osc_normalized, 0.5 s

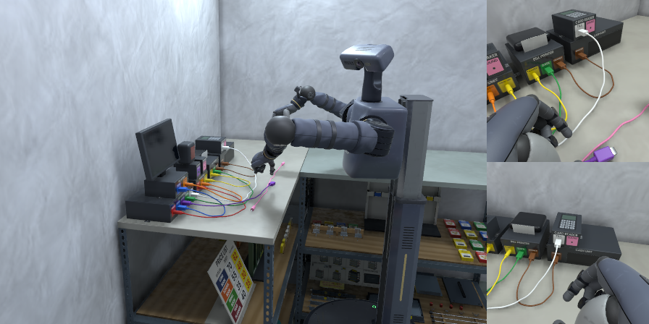R 400 -364 205, 17 48 -86, 94 -34 0, 14, tips 15 26 124, 15 67 125, 6 44 74, -10 40 66, -22 39 60. L 439 -96 79, -21 -45 -87, -90 43 0, 18, tips 15 -23 124, 15 -70 125, 6 -43 74, -10 -40 66, -22 -39 60. Base. Camera 358 1631 636, 10 -95 -29, -99 -10 0

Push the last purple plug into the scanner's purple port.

[-0.002, 0.003, 0.001, 0.000, 0.000, 0.000, 0.71, 0.000, 0.000, 0.000, 0.000, 0.000, 0.000, 0.000, 0.000, 0.000, 0.000, 0.000, 0.000, 0.000, 0.000, 0.000, -0.002, -0.007, -0.027, 0.006, 0.007, -0.011, 0.62, 0.000, 0.000, 0.000, 0.000, 0.000, 0.000, 0.000, 0.000, 0.000, 0.000, 0.000, 0.000, 0.000, 0.000, 0.000, 0.000, 0.000, 0.000]
